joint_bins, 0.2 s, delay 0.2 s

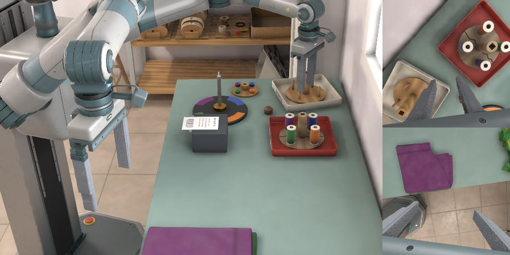R joints 131 -11 99 88 50 91 105, 515 -506 366, 0 0 -100, 0 -100 0, 128. L joints 105 45 -108 67 -77 87 1, 720 429 127, 0 -1 -100, -34 -94 1, 46. Torso joints 568. Base. Camera 1014 -1248 1031, -33 78 -53, 93 36 -5

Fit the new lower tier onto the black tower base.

128 128 128 128 128 128 128 255 127 133 130 119 126 130 87 92 128 128 128 128
